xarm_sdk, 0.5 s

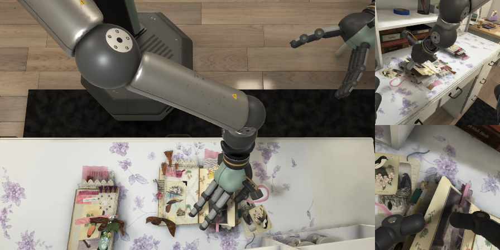R 731 -233 54, 47 -48 -75, -32 -88 36, 24, tips 0 -22 129, 23 101 131, 0 20 130, -23 101 131. L 651 110 243, -7 -98 -20, -100 5 8, 126, tips 0 76 145, 23 -74 147, 0 -74 147, -23 -74 147. Camera 653 -313 929, -17 17 -97, 71 71 0
right.set_servo_cartesian([730.9, -232.7, 54.3, 154.1, -34.0, -4.6])
right.set_gripper_position(162)
right.move_thumb(0.0, -22.1, 129.2)
right.move_index(23.0, 101.0, 130.7)
right.move_middle(0.0, 19.7, 130.3)
right.move_ring(-23.0, 101.0, 130.7)
left.set_servo_cartesian([651.1, 110.3, 243.2, 157.9, -77.8, -71.3])
left.set_gripper_position(850)
left.move_thumb(0.0, 75.8, 144.9)
left.move_index(23.0, -74.1, 146.5)
left.move_middle(0.0, -74.1, 146.5)
left.move_ring(-23.0, -74.1, 146.5)

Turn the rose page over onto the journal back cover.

right.set_servo_cartesian([723.1, -241.6, 75.1, 154.1, -34.0, -4.7])
right.move_thumb(0.0, -22.6, 129.0)
right.move_index(23.0, 103.3, 128.4)
right.move_middle(0.0, 20.0, 130.5)
right.move_ring(-23.0, 103.3, 128.4)
left.set_servo_cartesian([650.9, 110.1, 243.3, 157.8, -77.7, -71.2])
